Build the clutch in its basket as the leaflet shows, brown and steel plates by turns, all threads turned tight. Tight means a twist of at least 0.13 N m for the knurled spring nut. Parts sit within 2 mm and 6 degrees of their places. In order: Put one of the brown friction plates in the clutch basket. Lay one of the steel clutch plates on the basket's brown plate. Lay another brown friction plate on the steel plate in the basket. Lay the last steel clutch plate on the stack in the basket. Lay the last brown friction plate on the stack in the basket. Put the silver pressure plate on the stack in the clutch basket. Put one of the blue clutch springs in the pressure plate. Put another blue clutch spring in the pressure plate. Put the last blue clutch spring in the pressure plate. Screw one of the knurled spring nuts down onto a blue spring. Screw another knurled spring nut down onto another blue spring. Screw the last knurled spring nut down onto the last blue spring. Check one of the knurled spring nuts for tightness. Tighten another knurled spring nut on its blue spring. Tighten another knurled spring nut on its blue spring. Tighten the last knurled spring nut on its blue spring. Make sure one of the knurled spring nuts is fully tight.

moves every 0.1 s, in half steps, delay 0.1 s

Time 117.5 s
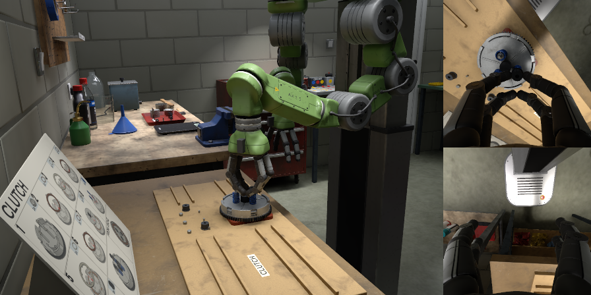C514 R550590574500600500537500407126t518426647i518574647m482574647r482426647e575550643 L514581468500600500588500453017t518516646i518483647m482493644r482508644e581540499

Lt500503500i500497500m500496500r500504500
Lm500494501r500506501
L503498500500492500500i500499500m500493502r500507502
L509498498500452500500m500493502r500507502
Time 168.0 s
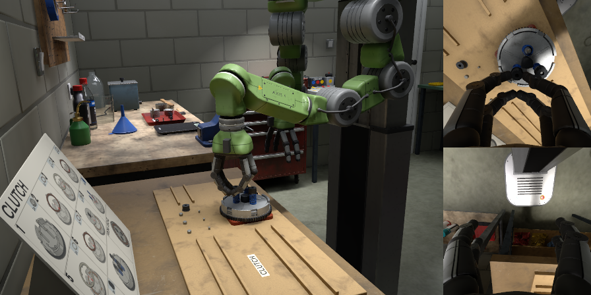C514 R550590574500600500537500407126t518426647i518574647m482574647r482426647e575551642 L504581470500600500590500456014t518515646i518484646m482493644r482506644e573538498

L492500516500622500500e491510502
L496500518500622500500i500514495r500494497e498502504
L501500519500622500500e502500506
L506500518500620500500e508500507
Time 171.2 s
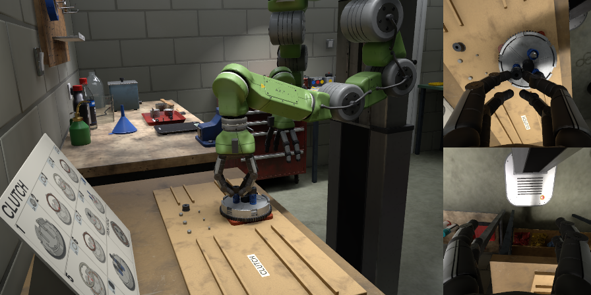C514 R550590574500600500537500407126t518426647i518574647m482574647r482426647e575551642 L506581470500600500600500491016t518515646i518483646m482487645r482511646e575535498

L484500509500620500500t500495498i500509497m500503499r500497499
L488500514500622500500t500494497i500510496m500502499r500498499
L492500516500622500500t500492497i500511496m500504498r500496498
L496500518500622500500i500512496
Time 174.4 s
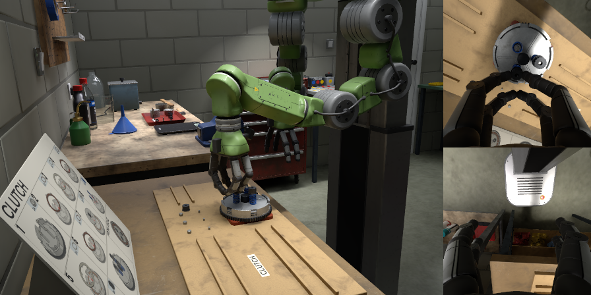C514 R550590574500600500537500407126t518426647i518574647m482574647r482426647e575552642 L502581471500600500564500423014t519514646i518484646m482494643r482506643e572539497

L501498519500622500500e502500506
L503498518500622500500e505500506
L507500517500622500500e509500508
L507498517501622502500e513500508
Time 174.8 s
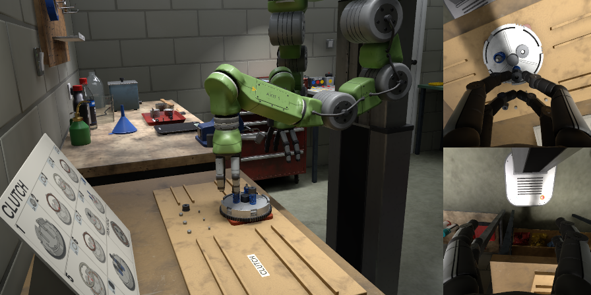C514 R550590574500600500537500407126t518426647i518574647m482574647r482426647e575552642 L502581475501600500483500401014t519514646i518484646m482494643r482506644e572539499

L511498515501622502500t499493498i500512496m500504499r500496499e513500508
L508498511500596500500t499497499i500506498m500502499r500498499e512496506
Lt500501500i500499500m500500499r500500499
L498496507t500502500i500497500m500499500r500501500
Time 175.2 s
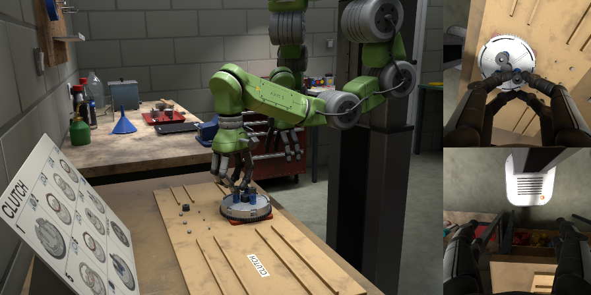C514 R551590574500600500537500407126t518426647i518574647m482574647r482426647e575551642 L504581477500600500417500444011t520513646i518486646m482493644r482506644e575539500

Lt500502500i500497500m500498500r500502500
Lt500502500i500497500m500498500r500502500
Lt500502500i500497500m500497500r500503500
Lt500503500i500497500m500497500r500503500
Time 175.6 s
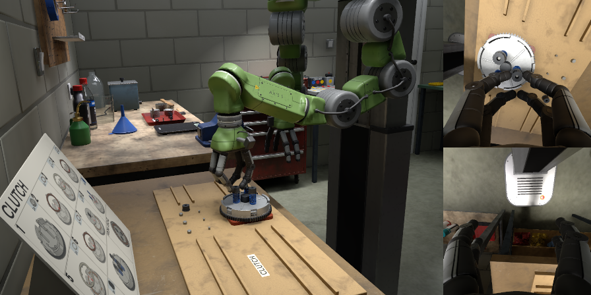C514 R550590574500600500537500407126t518426647i518574647m482574647r482426647e575551642 L504581478500600500414500448018t520517646i518482646m482492644r482508644e574539500

Lt499502500i500499500m500493501r500508501
L499500498500480500500t499502500i500499500m500491502r500509502
L494502495500446500500t499502500i500499500m500492502r500509502
L491502492501418502500m500494502r500506502
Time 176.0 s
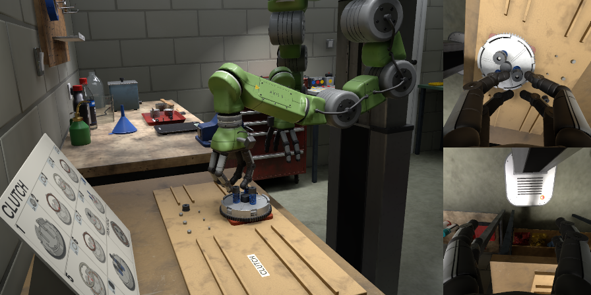C514 R550590574500600500537500407126t518426647i518574647m482574647r482426647e575551642 L504581478500600500417500444023t519519646i518480646m482485644r482514644e574538500

L493500488500408500500
L496500488500408500500m500498501r500502501
L498498487500408500500e496492495
L499500486498408501500e496498495
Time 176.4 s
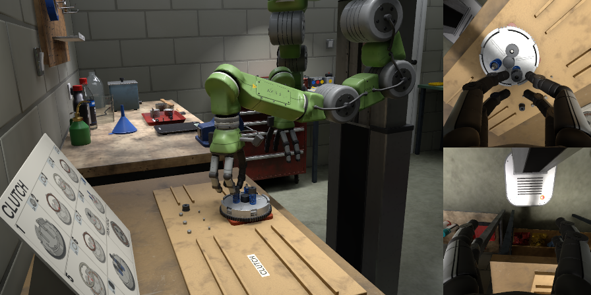C514 R550590574500600500537500407126t518426647i518574647m482574647r482426647e575551642 L502581476500600500464500407026t518521646i518479646m482480646r482520646e573535499

L501498484498408501500m500499500e496502495
L505500486500408500500e499498496
L506500488500408500500e500500497
L506500491500428500500t500496500i500504500m500505500r500495500e500502497
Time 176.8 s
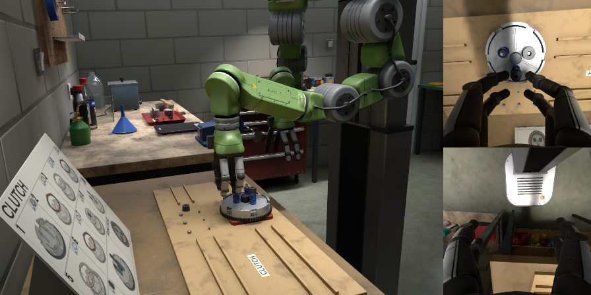C514 R550590574500600500537500407126t518426647i518574647m482574647r482426647e575551642 L502581473500600500529500404026t518521646i518479646m482479647r482521647e573535498

L504500495500464500500m500505500
Li500504500m500505500r500495500
Lt500496500i500504500m500505500r500495500
Lt500496500i500499500m500505500r500495500
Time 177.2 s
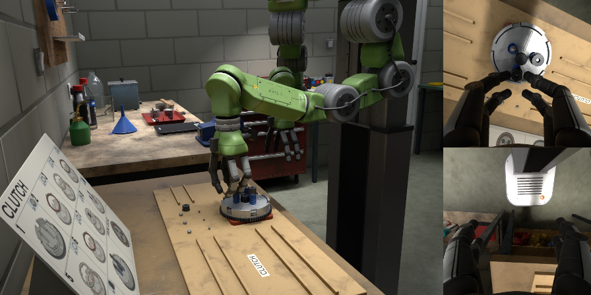C514 R550590574500600500537500407126t518426647i518574647m482574647r482426647e575551642 L502581472500600500558500418019t518517646i518482646m482483647r482516647e573535498

L503500500500502500500i500499500m500505500r500495500
Lt500501500i500501500m500503500r500498500
L501500502500502500500t500492497i500514495m500511495r500488495
L501500502500506500500t500483492i500527488m500522487r500477487
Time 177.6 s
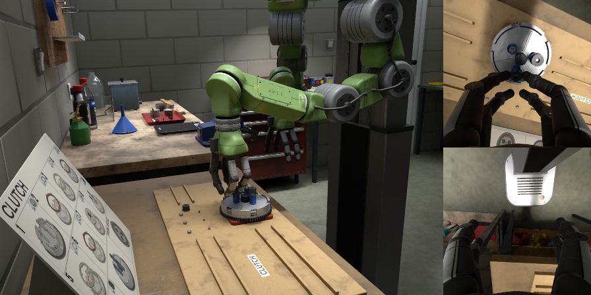C514 R550590574500600500537500407126t518426647i518574647m482574647r482426647e575551642 L502581472500600500557500418018t518515647i518481647m482488647r482511647e573535498

L501500502500514500500t500477488i500534482m500529482r500470481
L500500503500522500500m500524485r500476485
L500498503500526500500t500478489m500524486
L500498503500528500500r500476486
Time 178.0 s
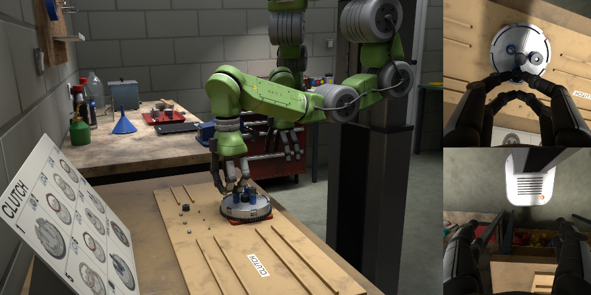C514 R550590574500600500537500407126t518426647i518574647m482574647r482426647e575551642 L502581472500600500550500413013t518514646i518484646m482495643r482505643e573535498

L500498503500528500500
L501498504500528500500
L501498504501528502500
L501498504501528502500
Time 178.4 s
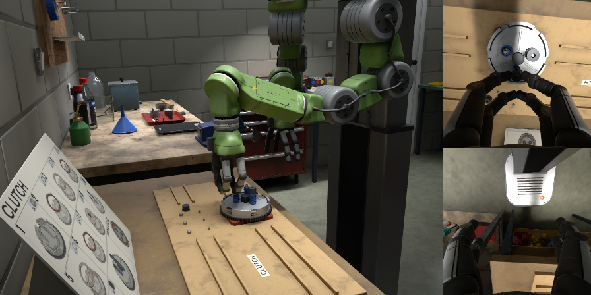C514 R550590574500600500537500407126t518426647i518574647m482574647r482426647e575551642 L502581473501600500532500405012t519513646i518484646m482495643r482505643e572536498

L501500504500528500500
L501500504500528500500
L502498503500528500500
L502498503500528500500
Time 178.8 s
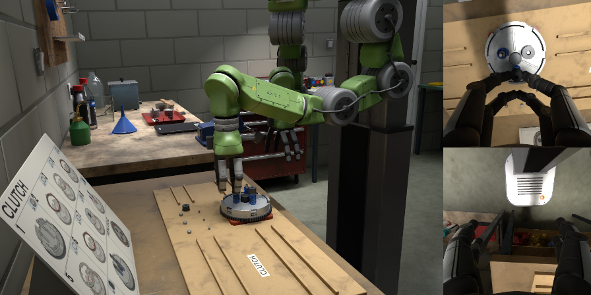C514 R550590574500600500537500407126t518426647i518574647m482574647r482426647e575551642 L501581474500600500513500401012t519513645i518485646m482495643r482505643e572537498

L502498503500528500500
L502498503500522500500
L501500502500512500500
hold
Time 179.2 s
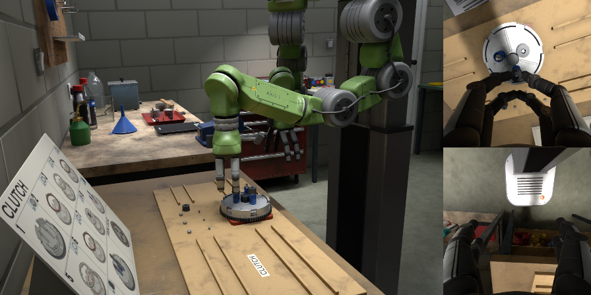C514 R550590574500600500537500407126t518426647i518574647m482574647r482426647e575551642 L501581475500600500495500400012t519513645i518484646m482495643r482505643e572538498

L503498500
hold
hold
hold
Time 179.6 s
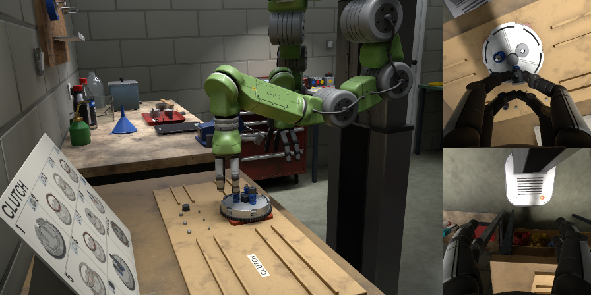C514 R550590574500600500537500407126t518426647i518574647m482574647r482426647e575551642 L501581475500600500493500400012t519513645i518485646m482495643r482505643e572538498

Lt499489495i501518493m500513494r500487493
Lt501500500i500501500m500501500r500499500
Lt500501500i500499500m500499500r500501500
Lt500501500i500499500m500499500r500501500
Lt500501499i500498499m500498499r500501499
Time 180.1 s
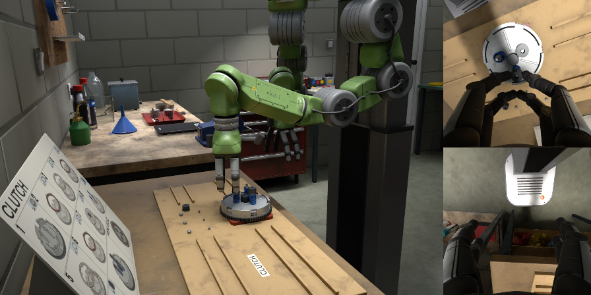C514 R550590574500600500537500407126t518426647i518574647m482574647r482426647e575551642 L501581475500600500493500400016t520515646i518483647m482493644r482507644e572538498

Lt500502500i500498500r500502500
Lt499506500i500495500m500491501r500510501
Lm500489502r500512502
Lt499503501i500498500m500490503r500511502
Lm500493502
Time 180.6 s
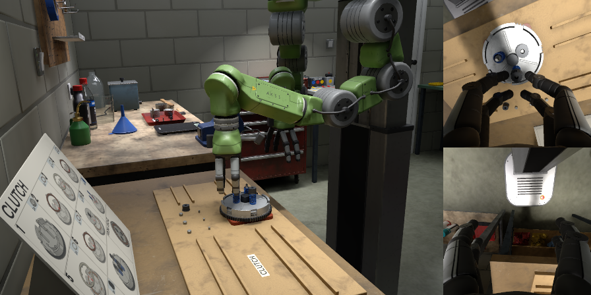C514 R550590574500600500537500407126t518426647i518574647m482574647r482426647e575551642 L501581475500600500493500400027t519521646i518478646m482484645r482516645e572538498

Li500501500r500504501
hold
Lt500501500
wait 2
L502498493498462501500
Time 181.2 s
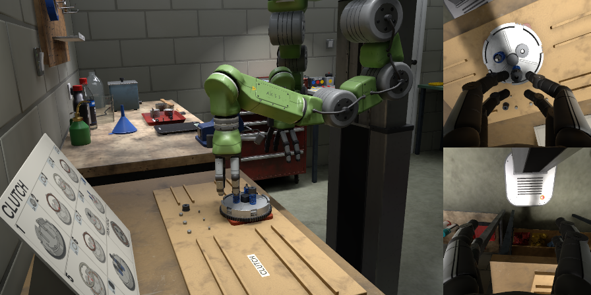C514 R550590574500600500537500407126t518426647i518574647m482574647r482426647e575551642 L501581475500600500493500400027t518521647i518479646m482479646r482521646e572538498

L505498489498424501500
L507498485500404500500e503488498
L508498487500410500500t500497500i500502500m500502500r500498500
L504498492500442500500t500495500i500504500m500504500r500496500
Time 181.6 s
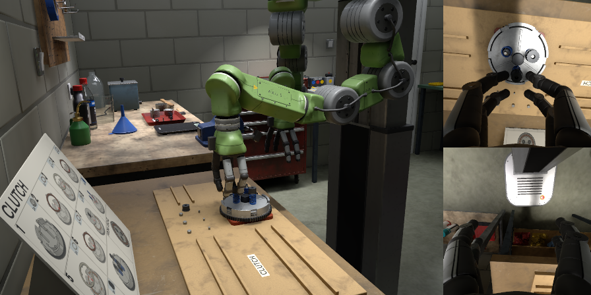C514 R550590574500600500537500407126t518426647i518574647m482574647r482426647e575551642 L502581473500600500542500409027t518521647i518479646m482479646r482521646e573536498

L503500498t500495500i500504500
Lt500495500i500504500m500504500r500496500
Lt500495500i500504500m500504500r500496500
Lt500495500i500499500m500504500r500496500
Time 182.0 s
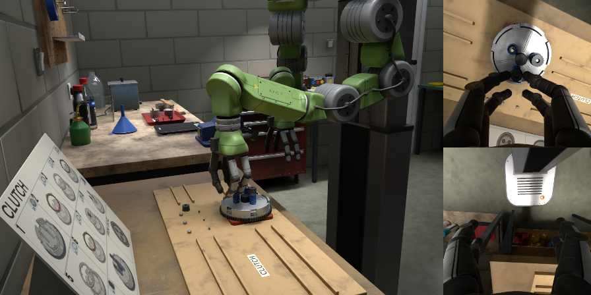C514 R550590574500600500537500407126t518426647i518574647m482574647r482426647e575551642 L502581472500600500557500418017t518516647i518482647m482484646r482517646e573535498

L503502500500502500500t500500499i500499500m500504500r500496500
Lt500500499m500504500r500496500
L501502502500504500500m500504500r500496500
L500500503500510500500t500490497i500513496m500510496r500490496
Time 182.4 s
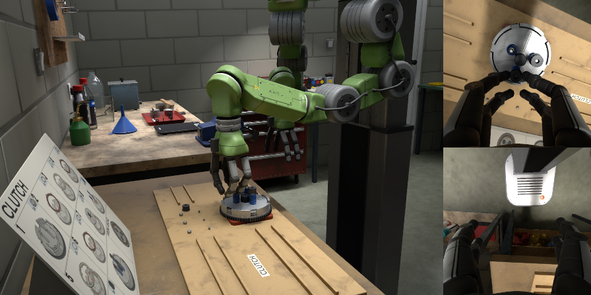C514 R550590574500600500537500407126t518426647i518574647m482574647r482426647e575551642 L503581472500600500557500418018t518515646i518481647m482488646r482512646e573535498

L500498503500518500500t500481492i500525489m500521489r500479489
L500498503501522502500t500475488i500533482m500528482r500472482
L498498504501526502500m500524485r500476485
L498498504500528500500i500532483
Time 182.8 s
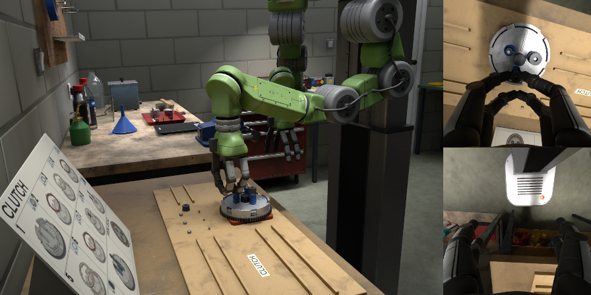C514 R550590574500600500537500407126t518426647i518574647m482574647r482426647e575551642 L502582472500600500546500411013t519512646i518484646m482495643r482505643e573536498

L499498506500528500500
L499498506500528500500
L499498506500528500500
L499498506500528500500
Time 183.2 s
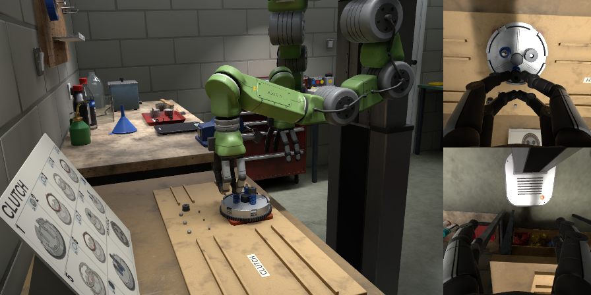C514 R550590574500600500537500407126t518426647i518574647m482574647r482426647e575551642 L502582473500600500527500404012t519512646i518484646m482495643r482505643e572537498

L499498506500528500500
L498498504501528502500
L496498505501528502500
L496498505500528500500
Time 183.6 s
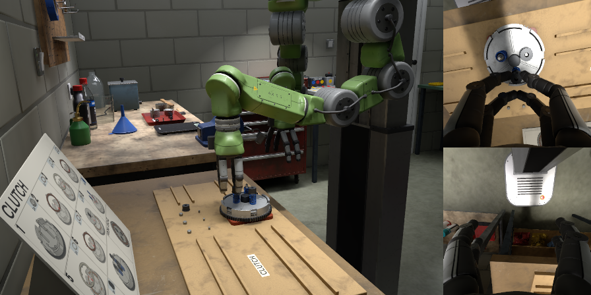C514 R550590574500600500537500407126t518426647i518574647m482574647r482426647e575551642 L502582474500600500507500400011t520511646i518484646m482495643r482505643e572537498

L496498505498526501500
L498498504498518501500
hold
hold
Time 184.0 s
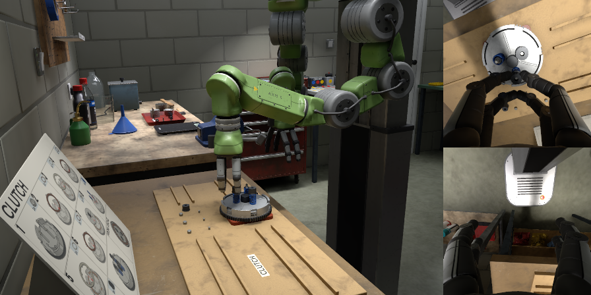C514 R551590574500600500537500407126t518426647i518574647m482574647r482426647e575551642 L502582475500600499492499400011t520511646i518484646m482495643r482505643e573538499

Li501531483
L500500500i501531483
Li502531483
Lt498478488i502531484
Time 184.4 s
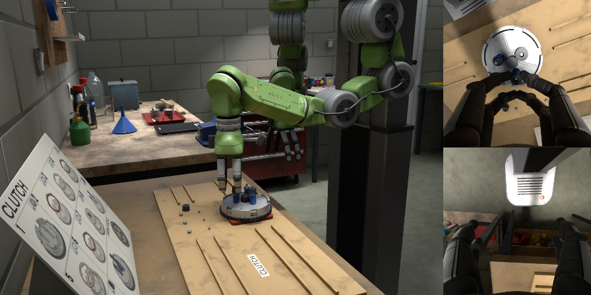C514 R551590574500600500537500407126t518426647i518574647m482574647r482426647e575551642 L503582475500600499492499400009t520510646i518485645m482495643r482505643e573539499

Li502530484
Li502530484
L494498502t500486493i501520491m500516492r500484492
Lt500497499i500505499m500503499r500497499
Lt500501500i500499500m500498500r500502500
Lt500501500i500499500m500497500r500503500
Lt500501499i500499499m500497499r500503499
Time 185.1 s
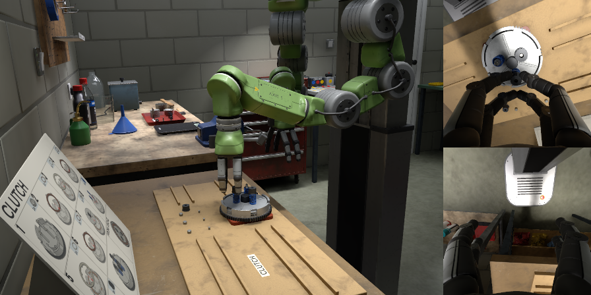C514 R551590574500600500537500407126t518426647i518574647m482574647r482426647e575551642 L503582475500600499492499400012t519512646i518484646m482494644r482507644e573539499

Lt500501500i500499500m500497500r500503500
Lt500507500i500494500m500491501r500509501
Lt499508500i500492500m500490502r500510502
Lt499508500m500490503r500509503
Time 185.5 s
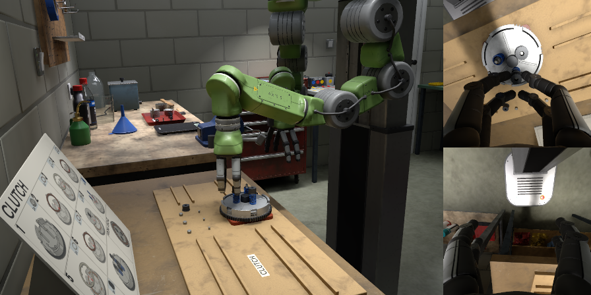C514 R550590574500600500537500407126t518426647i518574647m482574647r482426647e575551642 L502582475500600499492499400018t519515646i518481646m482490643r482511644e573539499

Lt499503500i500498500m500493502r500506502
Li500502501
Li500504501
Lt500499500
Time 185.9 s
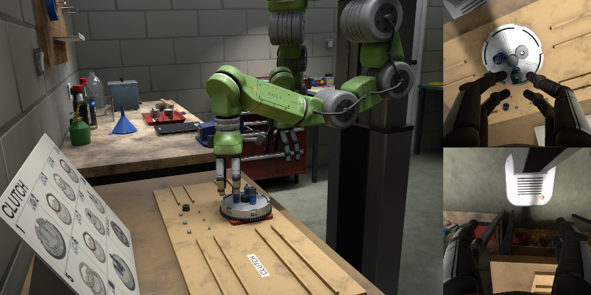C514 R550590574500600500537500407126t518426647i518574647m482574647r482426647e575551642 L502582475500600499492499400030t518522646i518476646m482480646r482520646e573539499

hold
hold
L498478501t500501501i500499500m500498501r500502501
L491458504
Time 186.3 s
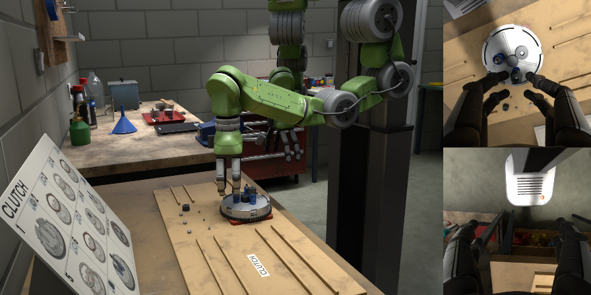C514 R550590574500600500537500407126t518426647i518574647m482574647r482426647e575551642 L502582475500600499492499400026t518521646i518479647m482479646r482520646e573539499

L459458512500496500500t500501500r500502500
L428478520502492499500
L404510528502490499500
L396536531501490502500
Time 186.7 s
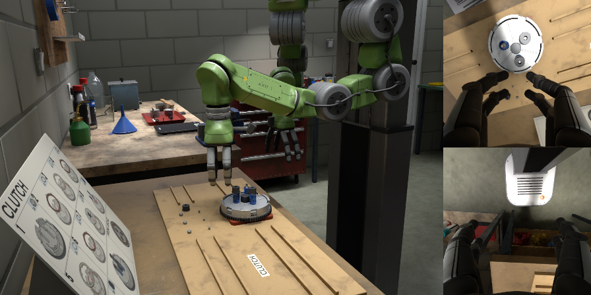C514 R551590574500600500537500407126t518426647i518574647m482574647r482426647e575551642 L495575477500600500495500400028t518522647i518478647m482477647r482522647e565533498

L399556532500490503500
L410560529500492503500
L432554522500494503500
L456542515
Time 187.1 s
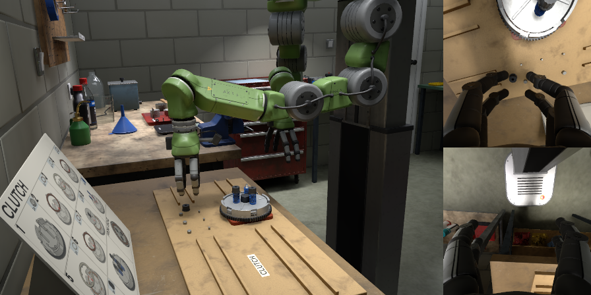C514 R550590574500600500537500407126t518426647i518574647m482574647r482426647e575551642 L474585484502600500501500400029t518522647i518478647m482477647r482523646e548532498

L480524507500498503500
L496510501500498503500
hold
hold
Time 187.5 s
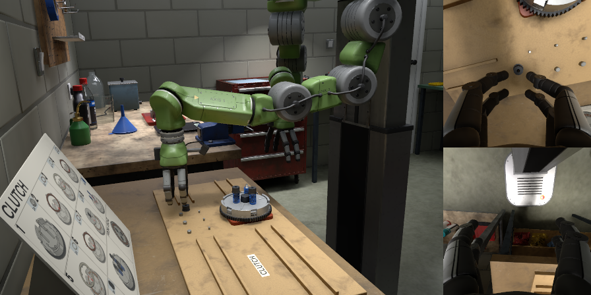C514 R550590574500600500537500407126t518426647i518574647m482574647r482426647e575551642 L468591486501600500503500400029t518522647i518478647m482477647r482523646e543533498

L503512498
L504526495
L506530495
L503522498
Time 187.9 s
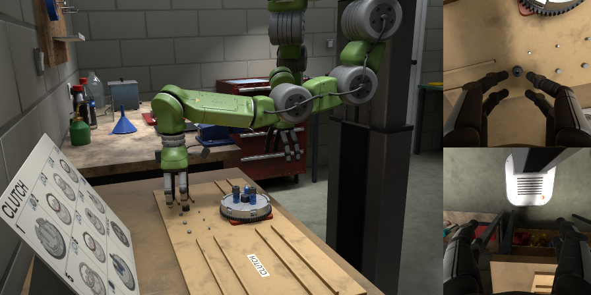C514 R550590574500600500537500407126t518426647i518574647m482574647r482426647e575551642 L468593485500600500503500400029t518522647i518478647m482477647r482523646e544534498

hold
hold
L503498500
Lt500495500i500506500m500506500r500495500
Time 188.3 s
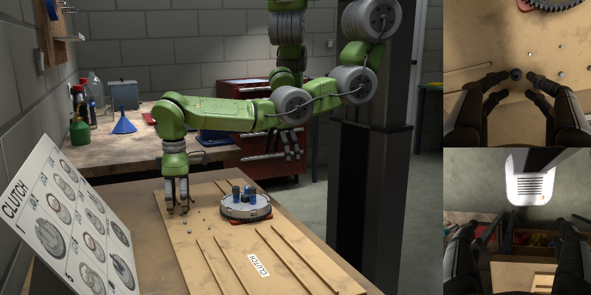C514 R550590574500600500537500407126t518426647i518574647m482574647r482426647e575551642 L468596485500600500503500400029t518522647i518478647m482477647r482523646e544535498

Lt500490500r500489500
Lt500493500m500506500r500490500
Lt500495500i500506500m500506500r500495500
Lt500499499i500503499m500503499
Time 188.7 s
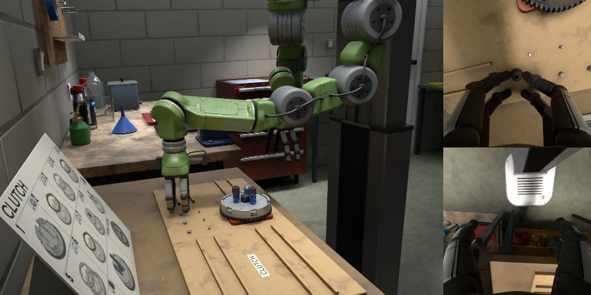C514 R550590574500600500537500407126t518426647i518574647m482574647r482426647e575551642 L468597485500600500503500400017t518515647i518482647m482483647r482514647e544535498

Lt500495498i500508497m500507497r500496498
Lt500494497i500510496m500507496r500494497
Lt500493497m500507497r500493497
Lt500493498m500504499
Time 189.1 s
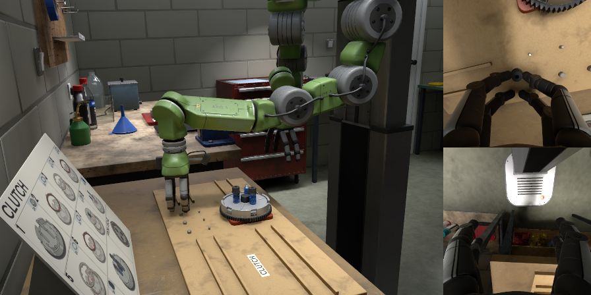C514 R550590574500600500537500407126t518426647i518574647m482574647r482426647e575551642 L468597485500600500503500400015t518515646i518484647m482490644r482509644e544535498

hold
Lr500499500
hold
hold
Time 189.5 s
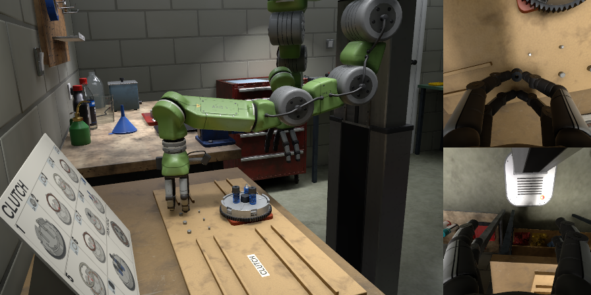C514 R550590574500600500537500407126t518426647i518574647m482574647r482426647e575551642 L468597485500600500503500400015t518515647i518484647m482492644r482507644e544535498

L503482500
L510462500501502502500
L530440498501506502500
L555428497500510500500
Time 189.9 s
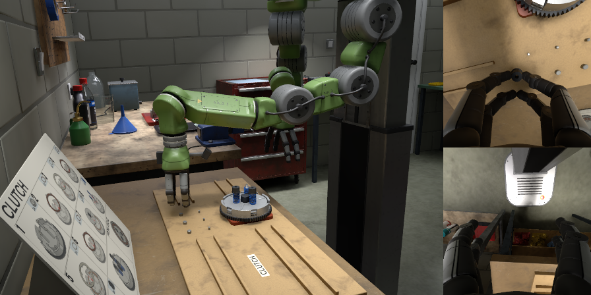C514 R550590574500600500537500407126t518426647i518574647m482574647r482426647e575551642 L469592485499600500502500400015t518515647i518484647m482492644r482507644e545535498

L572418497500512500500
L585418497499514498500
L596432496500516497500
L605452495500518497500
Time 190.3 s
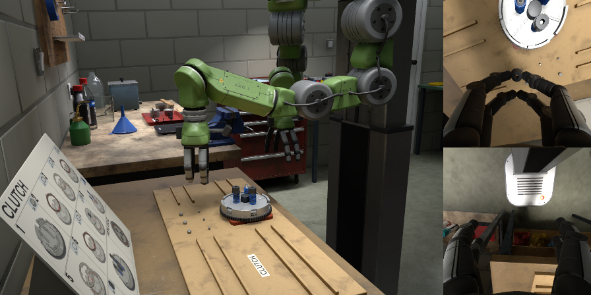C514 R550590574500600500537500407126t518426647i518574647m482574647r482426647e575551642 L484575484498600500493500400015t518515647i518484647m482492644r482507644e557532499

L612476494500520497500e591506513
L611496496500520497500e589518514
L579524496500514497500e565528511
Re500492503 L540542498500508497500e535534507
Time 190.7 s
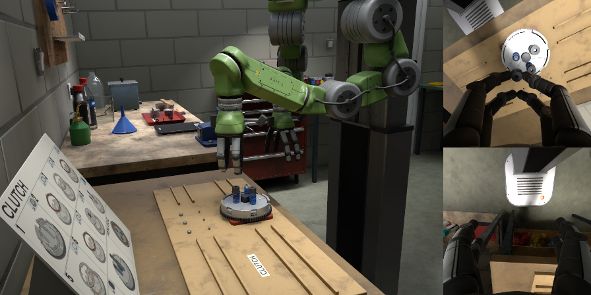C514 R550590574500600500537500407126t518426647i518574647m482574647r482426647e575552642 L506572483498600500480499402015t518515647i518484647m482492644r482507644e575533501

L514536499
hold
hold
hold
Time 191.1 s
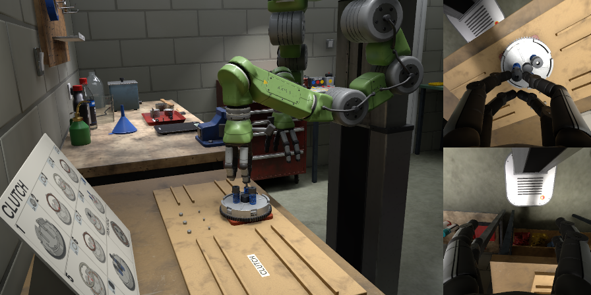C514 R550590574500600500537500407126t518426647i518574647m482574647r482426647e575551643 L509577483499600500478500402015t518515647i518484647m482492644r482507644e580538502

L503506500
L503512500
L502514499
L502512499
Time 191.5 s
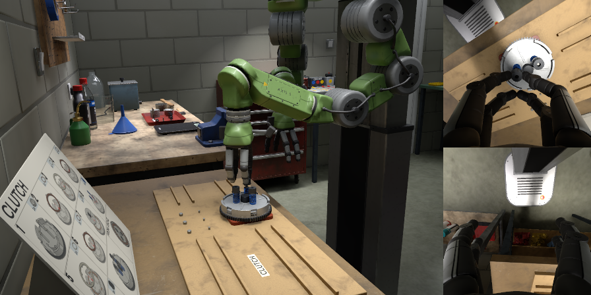C514 R550590574500600500537500407126t518426647i518574647m482574647r482426647e575551643 L509579483500600500478500402015t518515647i518484647m482492644r482507644e580539502

hold
hold
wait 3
Lt500492497i500511496m500502499r500498499
L501500502500508500500t500495498i500508498m500499500r500501500
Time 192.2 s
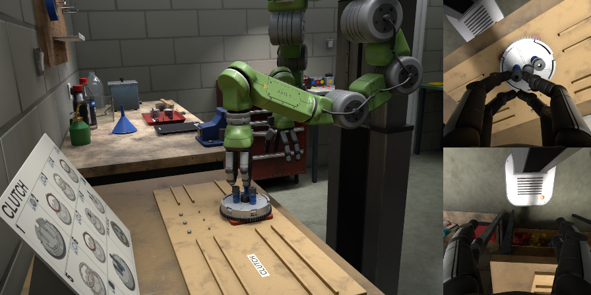C514 R550590574500600500537500407126t518426647i518574647m482574647r482426647e575551643 L509580483500600500478500402015t518514647i518483647m482492644r482507644e580540502

L503500508500546500500i500506498m500498501r500502501e504496502
L507500512500588500500e508496504
L511500515500610500500i500507497m500499500r500501500e512500506
L515502514500614500500t500494498i500509497m500501499r500498499e514504505
